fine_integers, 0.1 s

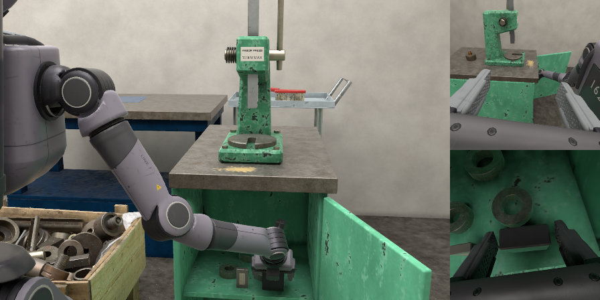R 341 -621 501, 68 0 -74, 0 -100 0, 81. L 332 64 1113, 4 -98 -20, -99 -1 -16, 94. Camera -837 -627 1121, 97 11 -23, 11 -99 0
34096,-62124,50073,-29258,65,-11432,8142,33178,6391,111350,13024,-14661,12407,9400

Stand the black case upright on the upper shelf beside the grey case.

32629,-62157,51985,-29260,66,-11430,8142,33177,6386,111359,13024,-14662,12409,9400
